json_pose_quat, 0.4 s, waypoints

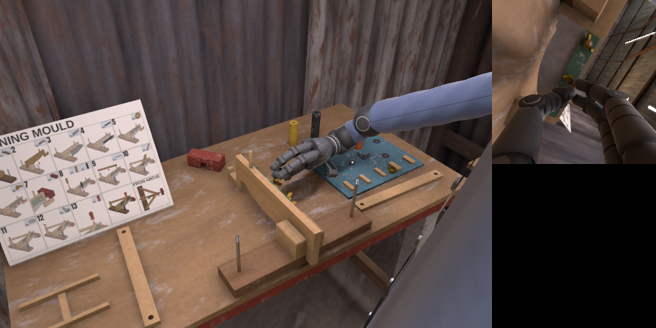R 736 -318 923, -5 100 1, -43 -3 90, 0, tips 0 -8 176, 15 9 178, -15 6 177. Base. Camera 58 247 1593, 67 -45 -59, -58 -82 -3
{"arm": {"position": [0.736, -0.318, 0.923], "rotation": [0.142, -0.173, 0.682, 0.696], "gripper": 0.000, "thumb": [0.000, -0.008, 0.176], "index": [0.015, 0.009, 0.178], "middle": [-0.015, 0.006, 0.177]}, "base": [0.000, 0.000, 0.000]}

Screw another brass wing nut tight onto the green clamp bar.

{"arm": {"position": [0.737, -0.311, 0.923], "rotation": [0.142, -0.175, 0.681, 0.697], "thumb": [0.000, -0.006, 0.175], "index": [0.015, 0.007, 0.177]}}
